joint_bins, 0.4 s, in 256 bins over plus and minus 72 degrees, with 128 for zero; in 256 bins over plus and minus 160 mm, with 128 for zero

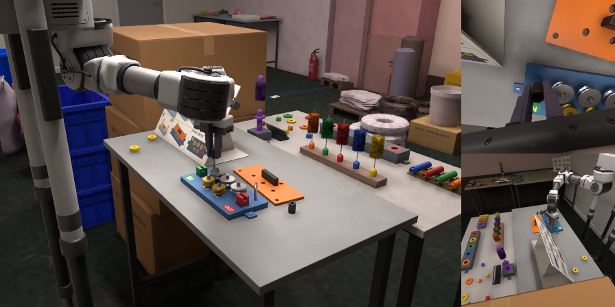R joints 75 88 -100 137 -99 85 40, 563 -39 78, 0 0 -100, 38 -93 0, 18. Torso joints 680. Base. Camera -27 -1035 550, 50 78 -38, 84 -55 0

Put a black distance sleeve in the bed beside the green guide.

127 125 120 126 120 124 128 1 128 128 128 128
